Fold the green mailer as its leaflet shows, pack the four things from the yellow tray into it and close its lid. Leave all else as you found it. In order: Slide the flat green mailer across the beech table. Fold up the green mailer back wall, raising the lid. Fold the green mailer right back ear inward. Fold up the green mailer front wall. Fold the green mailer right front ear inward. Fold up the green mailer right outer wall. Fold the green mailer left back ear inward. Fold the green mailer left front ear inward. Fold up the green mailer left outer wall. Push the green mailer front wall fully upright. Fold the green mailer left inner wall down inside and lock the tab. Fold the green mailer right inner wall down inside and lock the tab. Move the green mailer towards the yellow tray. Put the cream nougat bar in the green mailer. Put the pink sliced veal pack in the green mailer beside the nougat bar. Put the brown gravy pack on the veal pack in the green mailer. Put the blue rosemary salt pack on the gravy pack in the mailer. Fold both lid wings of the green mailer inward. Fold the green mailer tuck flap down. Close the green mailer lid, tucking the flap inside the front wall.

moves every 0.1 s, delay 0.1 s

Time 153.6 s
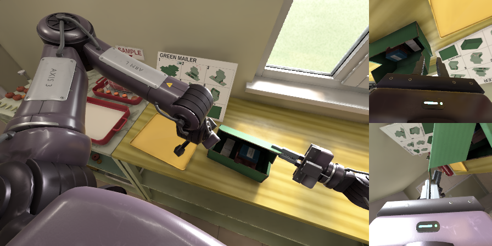C549 R567607314426513566474585454002e623557199 L520617339533580551443474578030e434535333 E530549

R499504498516500491500 L502477505496515509540
R500504498516500491500 L503477504496515509540
R500504499517500491500 L503478503496515509529
R499505499517500491500 L505480502496515509500
R499505499516500491500 L509484500495514509500e517485500
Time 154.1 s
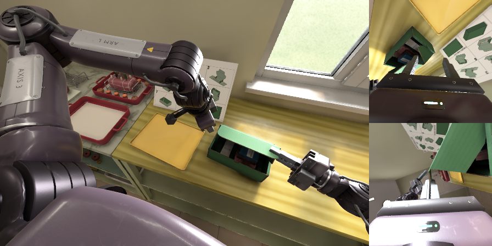C549 R567609313427505568489598481002e623560201 L519605342531589534472474593070e426531330 E530549

R500505500516500491500 L514487498495514509500e524480499
R500505500516500492500 L520491495496515509500e532478498
R500505500516500492500 L524495493496515509500e538483500
R500505501516501492500 L528497492496514509500e543488501
R500505501516501492500 L530500491496514509500e546490499
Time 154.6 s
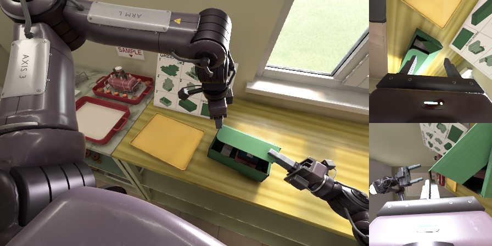C549 R567612313427497569506599510002e623564205 L529598340522596518504480598072e440521329 E530549

R500505501516500492500 L531501489496515508500e548486492
R501505501516500492500 L532501488496515508500e550486487
R501505502515500492500 L534503486496514509500e555493486
R501504503515500492500 L538507483496514508500e559501485
R501504503516500492500 L540512480496513507500e560507481
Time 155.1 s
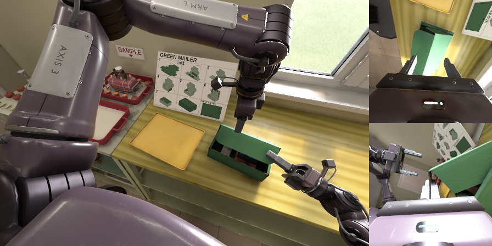C549 R567615314426489567521590539002e622568210 L546599334509599506533491594072e467515324 E530549

R501504503516500492500 L537516480497511507500
R501504504516500492500 L522523487498506504500
R501503504515500493500 L506529495
R499502503509501496500 L496533501500500499500
L496531501
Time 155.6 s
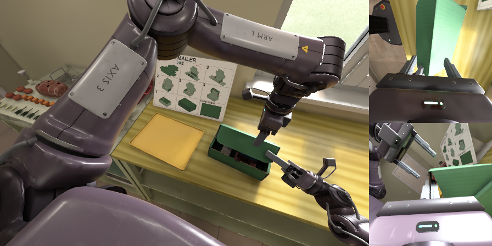C549 R568617316424482562534570563002e619574217 L561610327499600500548500588072e488521318 E530549

L498519500
hold
hold
R498498499 L498499499
hold
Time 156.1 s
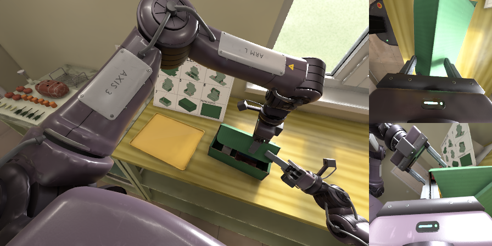C549 R568618316424482562536568564002e619574217 L561619327500600500548500588072e489526320 E530549

hold
L498499500
R497497499
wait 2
R498498499
hold
R498497498501500500516
R497496497
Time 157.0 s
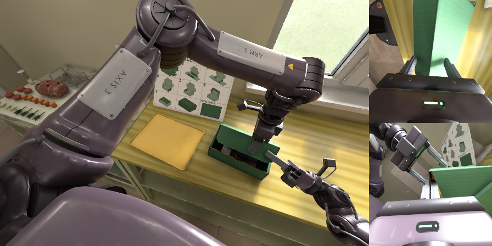C549 R568617316424482562536569563002e619574216 L561619327500600500548500588072e489526320 E530549

R497496497
hold
R505500493 L498500500
R520505483
R529507476
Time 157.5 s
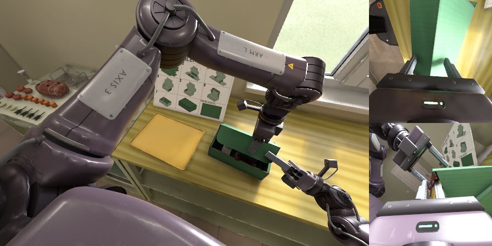C549 R569617315424481562536568564018e620573215 L561619327500600500548500588072e489526320 E530549

R532508473
R528507483501498496482
R524504502503496489500
R521502516504495484500
R521503519503495483500
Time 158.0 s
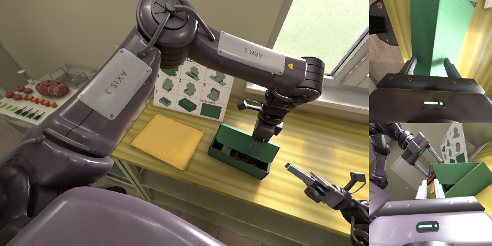C549 R585621306421486560539564566018e620575210 L561619327500600500548500588072e489526321 E530549

R521503518503495482500
R521503517504495482500 L498500500
R522503517504495482500
R522503517503495482500
R520503518503495482500
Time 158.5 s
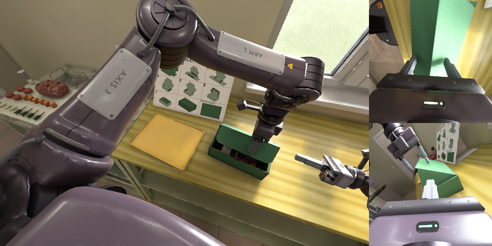C549 R598623316415510552550544574000e619571221 L561619327500600500548500588072e489526320 E530549

R515505520503495482500
R508509523503495482500
R499511527504495482500
R493513529504495482500
R491515530503495482500
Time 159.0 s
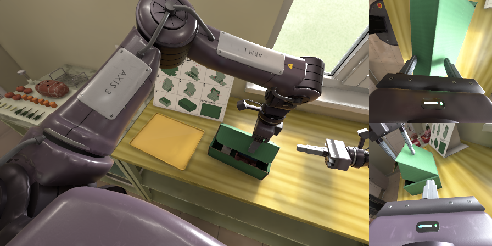C549 R605627328418535544553522582000e615568236 L561619327500600500548500588072e489526320 E530549

R489517530503496483500
R485519530503496484500
R478523528503497487500
R469529523501499493500
R467527512500500498500
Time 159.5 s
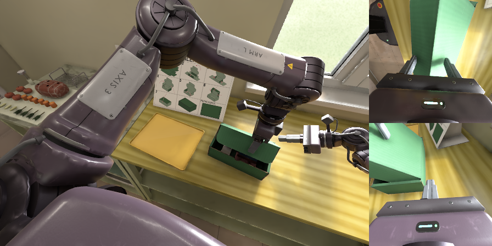C549 R598638345428556540549501587000e605568253 L561619327500600500548500588072e489526320 E530549

R473517500e497498503
R483507494e505489497
hold
R497500497
hold
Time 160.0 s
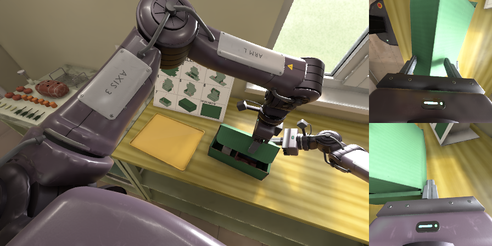C549 R588647347428557540549500587000e603567255 L561619327500600500548500588072e489526320 E530549

hold
L501511506500501500511
L503522511500501500515
L502524510
L501520507
L500517504
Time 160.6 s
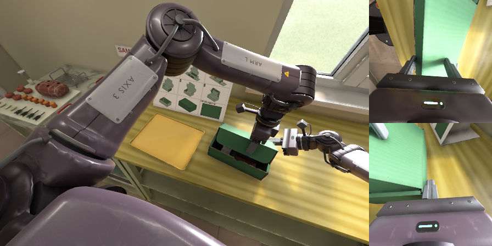C549 R588647347428557540549500587000e603567255 L562626330499600499549501587076e492530320 E530549

R498498499 L499514502
L498513501
L498515500501500499506e505507499
L497515499
L497513498499500500504
